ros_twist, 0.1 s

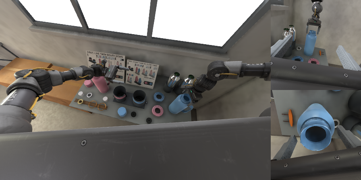R 374 -406 255, 0 0 -100, 100 0 0, 100. L 510 43 386, -30 -95 0, -95 30 0, 110. Base. Camera 117 -4 874, 49 -3 -87, -6 -100 0

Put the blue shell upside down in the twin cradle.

right_twist: {linear: {x: -0.003, y: -0.002, z: -0.003}, angular: {x: 0.00, y: 0.00, z: 0.00}}
right_gripper: {position: 0.060}
left_twist: {linear: {x: 0.000, y: 0.000, z: 0.000}, angular: {x: 0.00, y: 0.00, z: 0.00}}
left_gripper: {position: 0.110}
cmd_vel: {linear: {x: 0.000, y: 0.000}, angular: {z: 0.00}}
